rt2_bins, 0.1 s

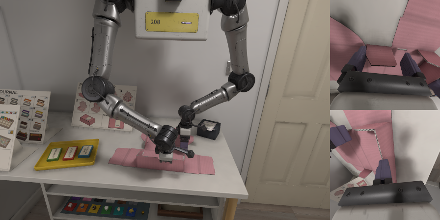R 207 -6 880, -47 8 -88, 87 -14 -47, 0. L 42 93 848, 8 -1 -100, 98 -16 8, 85. Base. Camera 911 -59 1401, -92 5 -38, 4 100 3

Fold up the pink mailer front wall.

0 128 128 128 128 128 128 254 132 127 133 128 128 128 25 128 128 128
